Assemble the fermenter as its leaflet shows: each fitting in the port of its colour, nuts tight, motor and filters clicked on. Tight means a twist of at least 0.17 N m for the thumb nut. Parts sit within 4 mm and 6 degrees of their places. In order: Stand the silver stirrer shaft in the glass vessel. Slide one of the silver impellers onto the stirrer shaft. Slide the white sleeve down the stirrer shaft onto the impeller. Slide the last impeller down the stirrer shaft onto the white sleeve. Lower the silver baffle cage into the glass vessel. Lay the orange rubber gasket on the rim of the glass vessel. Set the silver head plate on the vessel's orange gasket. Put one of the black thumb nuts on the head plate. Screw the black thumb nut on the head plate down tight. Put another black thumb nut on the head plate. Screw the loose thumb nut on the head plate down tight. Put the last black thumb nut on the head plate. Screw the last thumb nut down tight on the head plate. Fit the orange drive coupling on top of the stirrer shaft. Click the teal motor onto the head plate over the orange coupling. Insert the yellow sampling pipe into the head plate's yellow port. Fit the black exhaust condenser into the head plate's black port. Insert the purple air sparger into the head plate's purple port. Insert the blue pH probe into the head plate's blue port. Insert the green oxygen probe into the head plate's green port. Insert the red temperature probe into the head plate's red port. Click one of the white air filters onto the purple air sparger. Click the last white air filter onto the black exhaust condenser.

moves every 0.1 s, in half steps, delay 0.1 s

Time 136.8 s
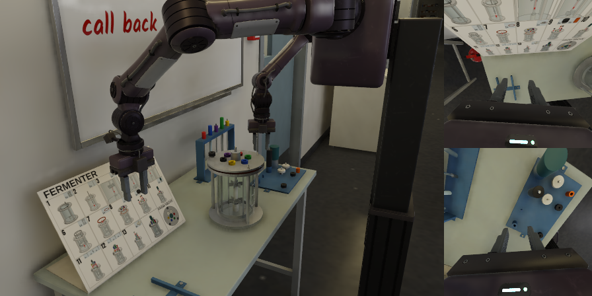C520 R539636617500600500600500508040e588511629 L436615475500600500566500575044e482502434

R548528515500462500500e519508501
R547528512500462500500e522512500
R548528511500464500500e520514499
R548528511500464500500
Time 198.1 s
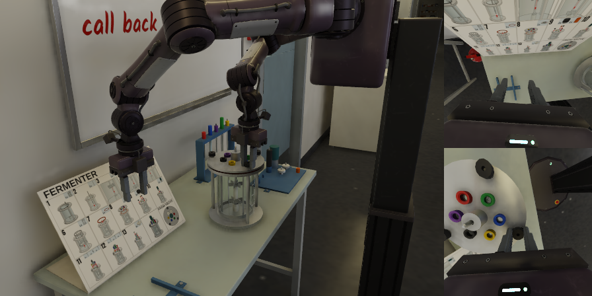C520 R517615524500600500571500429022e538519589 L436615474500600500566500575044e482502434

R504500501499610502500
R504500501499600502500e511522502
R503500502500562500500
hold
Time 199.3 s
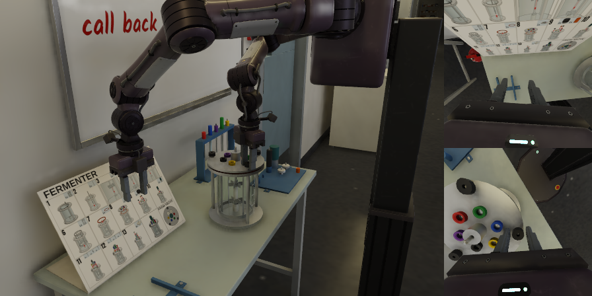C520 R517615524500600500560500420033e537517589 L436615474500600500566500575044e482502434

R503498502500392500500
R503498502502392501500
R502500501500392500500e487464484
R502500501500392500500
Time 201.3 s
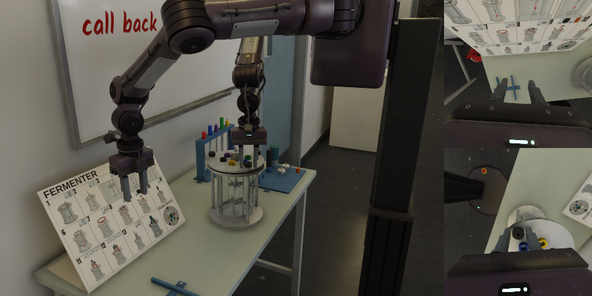C520 R517615524500600500400500490033e530496579 L436615474500600500566500575044e482502434

R502500501500392500500
R503498502500400500500
R504498501500438500500
R503498499499480502500
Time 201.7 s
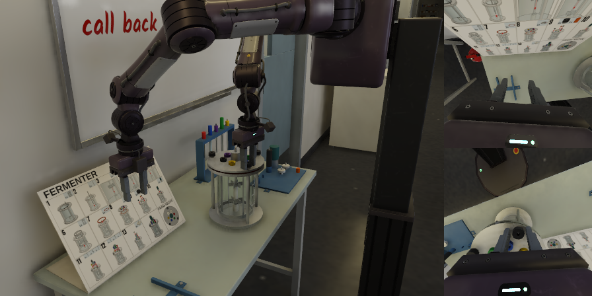C520 R517615524500600500439500421032e529493576 L436615475500600500567500575044e482502434

hold
R504500501500500500500
hold
hold
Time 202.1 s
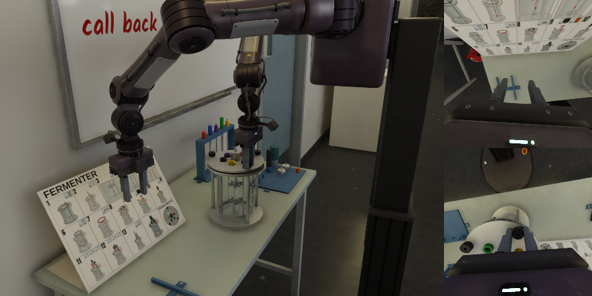C520 R517615524500600500446500416023e529492575 L436615474500600500566500575044e482502434

hold
R504500501500546500500
R504500501500592500500
R504500501500608500500
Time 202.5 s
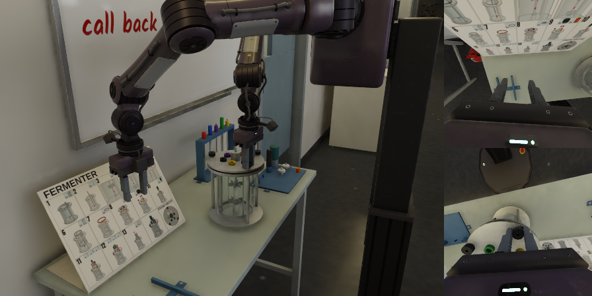C520 R517615524500600500435500424023e529493576 L436615474500600500567500575044e482502434

R504500501500610500500
R504500501497610501500
R506500502497610501500
R506500502500610500500
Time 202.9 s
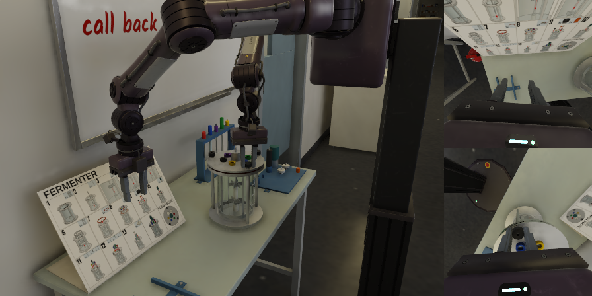C520 R517615524500600500400500497023e531502583 L436615474500600500566500575044e482502434

R506500502500608500500
R506500502500608500500
R506500502500610500500
R506500502500610500500
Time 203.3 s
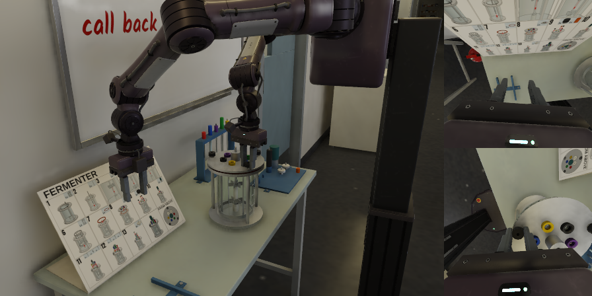C520 R517615524500600500430500572023e534511587 L436615474500600500566500575044e482501434

R506500502500608500500
R506500502499608502500
R506500502499610502500e508518506
R506500502498610499500e501506498
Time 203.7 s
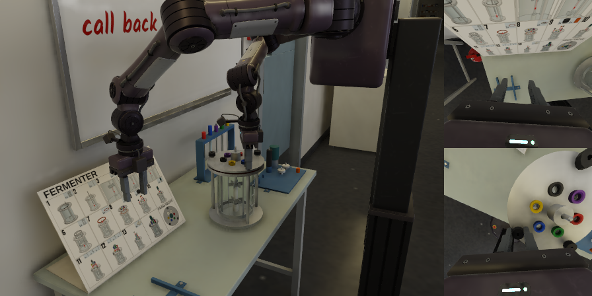C520 R517615524499600500506500600023e538519589 L436615474500600500566500575044e482501434

R506500502498608499500e498498496
R506500502498608499500e501504498
R506500502498610499500e500500500
R506500502500610500500e500502500
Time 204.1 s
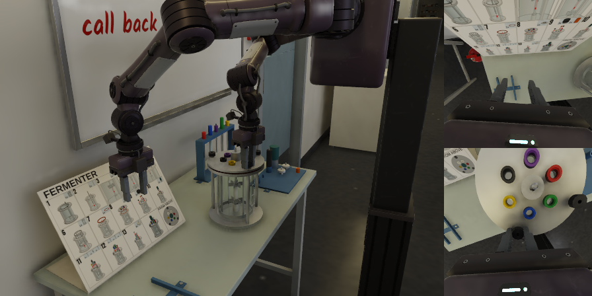C520 R517615524499600500578500563023e538519589 L436615474500600500566500575044e482502434

R506500502500608500500e498498499
R506500502500610500500e502504501
R506500502500610500500e502502501
R506500502499610502500e498496499
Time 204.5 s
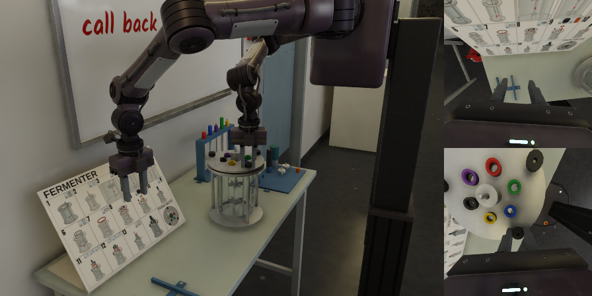C520 R517615524500600500599500484023e538520589 L436615474500600500567500575044e482502434

R506500502499608502500e500500500
R506500502500608500500e500502500
R506500502500608500510e501504498
R506500502498610499500
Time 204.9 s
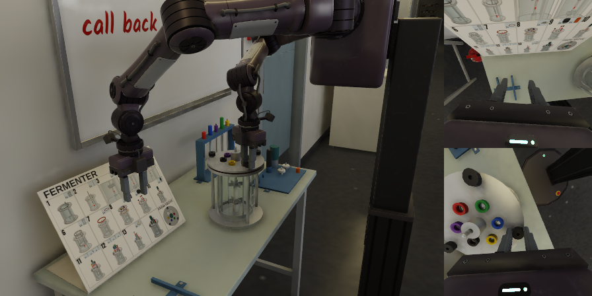C520 R517615524499600500555501417023e538520589 L436615474500600500567500575044e482502434

R506500502498602499500
R504500501500562500500e506516502
R503500502500522500500
hold
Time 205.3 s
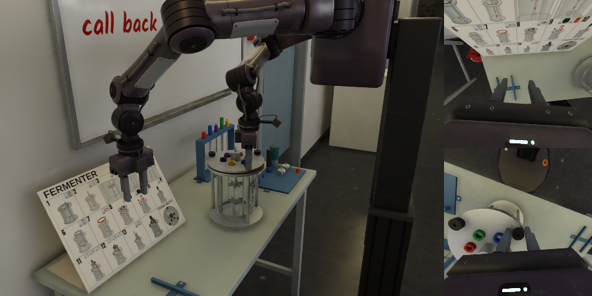C520 R517616524500600500490500400033e540524590 L436615475500600500567500575044e482502434

R502500501500492500500
R502500501500454500500
R502498501500414500500
R503498499500396500500e483464493
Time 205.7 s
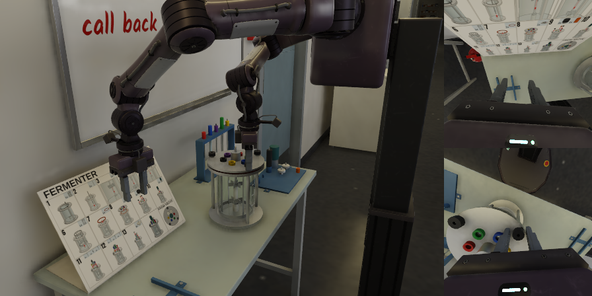C520 R517616524500600500504500400033e540523590 L436615474500600500566500575044e482502434

R503498499500392500500
R502498501500392500500
R503498502500392500500e485464490
R504498501499390502500
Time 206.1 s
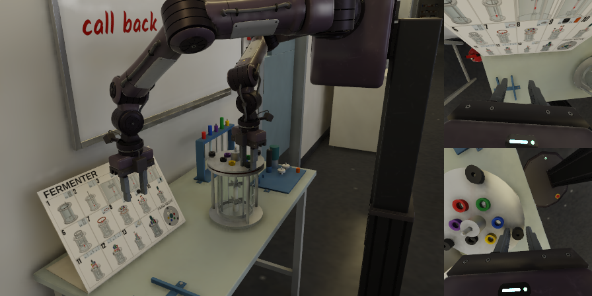C520 R517616524500600500575500434033e536516588 L436615474500600500566500575044e482502434

R502498501499392502500
R502498501500392500500e485462480
R504498501502392501500
R504498501502392501500
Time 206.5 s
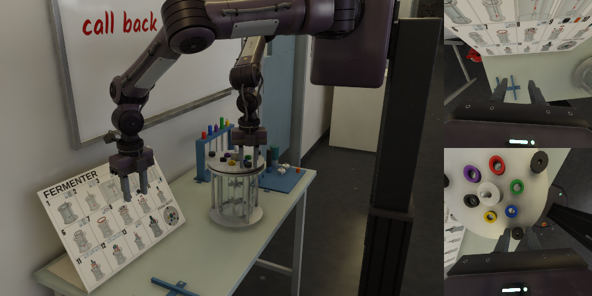C520 R517616524500600500599500512033e533507585 L436615475500600500567500575044e482502434

R503500502500392500500
R502500501500392500500e489462473
R502498501500392500500e491470477 Le500502507
R502498501500392500500e494484487
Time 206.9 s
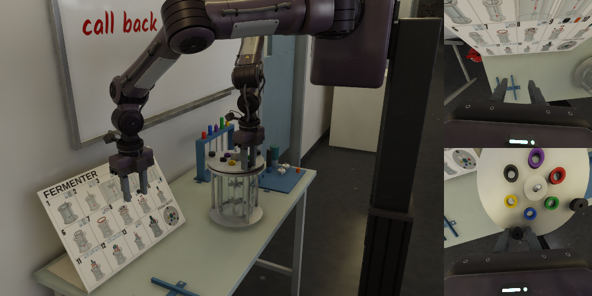C520 R517616524500600500558500581033e530499580 L436615474500600500566500575044e482502434

R504498501500394500500e498494496
R504498501500392500500e499500502
R503498502500392500500e499502502
R503500502500392500500e499502502
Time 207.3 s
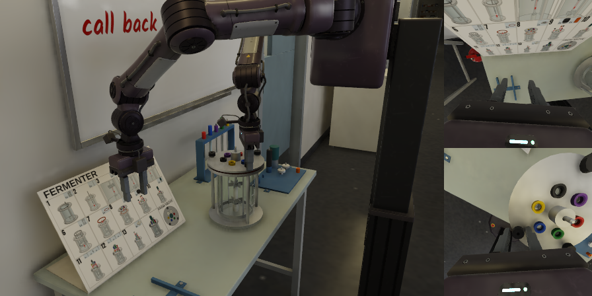C520 R517616524500600500479500598033e530497579 L436615474500600500567500575044e482502434

R502500501500392500500e499504502
R502498501500392500500e498502499
R502498501500392500500e498498499
R504500501500392500500e499502502
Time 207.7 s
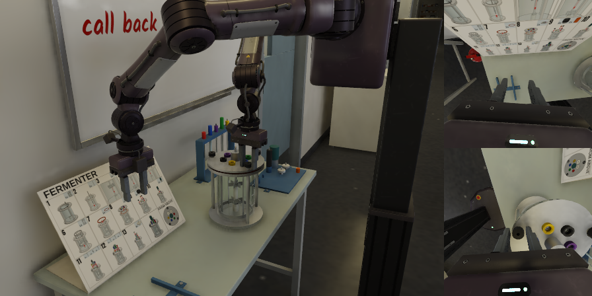C520 R517616524500600500414500550033e530497579 L436615474500600500566500575044e482502434

R504500501500392500500e499504502
R502498501500392500500e498496499
R502498501500392500467e498496499
R503500499500392500500e497490491
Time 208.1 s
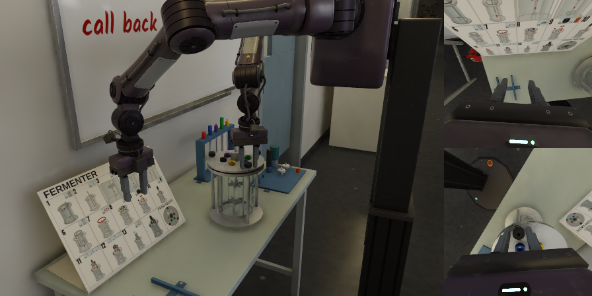C520 R517616524500600500405500470033e530496578 L436615474500600500566500575044e482502434

R504498501500400500500
R502498501500438500500
R503498502500478500500
hold
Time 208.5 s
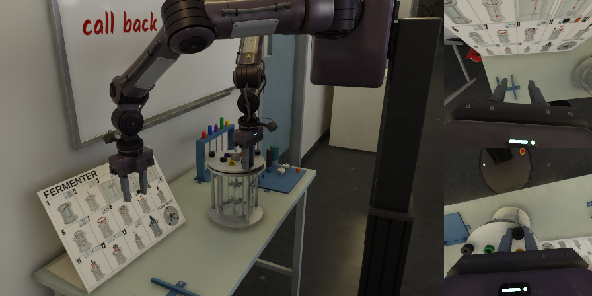C520 R517616524500600500445500417023e529493575 L436615474500600500566500575044e482502434

hold
hold
hold
R503498502500548500500
R504498501500594500500
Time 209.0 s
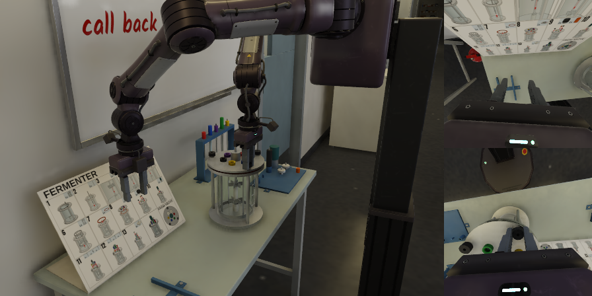C520 R517616524500600500446500416023e529493575 L436615474500600500566500575044e482502434

R503498502500606500500
R503498502500608500500
R503498502500608500500
R505500503500608500500
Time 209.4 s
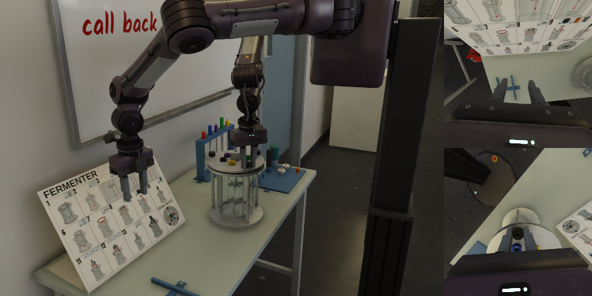C520 R517616524500600500403500477022e531501581 L436615475500600500567500575044e482502434

R505500503500608500500
R505500503500608500500
R506500502499608502500
R506500502499608502500
